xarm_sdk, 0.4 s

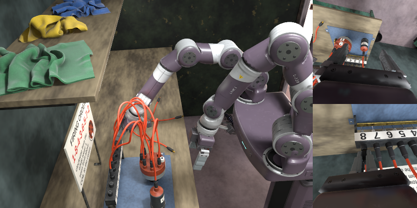R 657 -130 996, 60 11 -79, -18 98 0, 14. L 337 114 1101, 26 0 -97, 0 100 0, 94. Base. Camera 452 795 1831, 1 -81 -58, -100 3 -6
right.set_servo_cartesian([656.5, -130.2, 996.2, -179.9, 37.4, -169.7])
right.set_gripper_position(123)
left.set_servo_cartesian([337.5, 113.8, 1101.1, -179.8, 15.0, -180.0])
left.set_gripper_position(850)
base.move(0.0, 0.0, 0.0)

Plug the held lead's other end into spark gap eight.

right.set_servo_cartesian([654.8, -130.7, 975.2, -180.0, 35.9, -169.7])
right.set_gripper_position(3)
left.set_servo_cartesian([337.5, 113.8, 1101.0, -179.8, 14.9, -180.0])
base.move(-0.1, -0.1, 0.0)
